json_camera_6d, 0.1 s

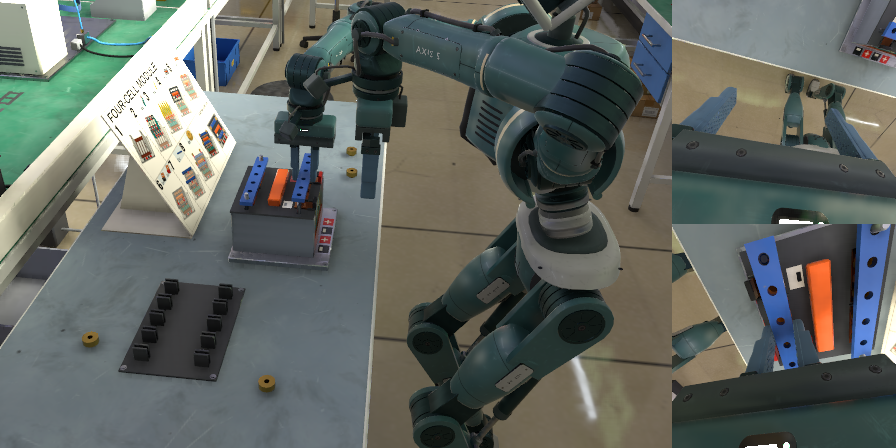R -61 -98 1320, -4 82 57, -99 -9 6, 23. L 49 -81 994, -4 82 57, 7 -56 82, 110. Base. Camera 824, 4 -82 -57
{"right": {"position": [-0.061, -0.098, 1.320], "rotation": [-0.100, 0.560, -0.822, -0.994, -0.092, 0.059], "gripper": 0.023}, "left": {"position": [0.049, -0.081, 0.994], "rotation": [-0.997, -0.073, 0.034, 0.069, -0.564, 0.823], "gripper": 0.110}, "base": [0.000, 0.000, 0.000]}

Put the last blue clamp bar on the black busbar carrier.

{"right": {"position": [-0.062, -0.093, 1.323], "rotation": [-0.100, 0.560, -0.822, -0.994, -0.092, 0.058], "gripper": 0.000}, "left": {"position": [0.049, -0.082, 0.994], "rotation": [-0.997, -0.073, 0.033, 0.069, -0.564, 0.823], "gripper": 0.110}, "base": [0.000, 0.000, 0.000]}
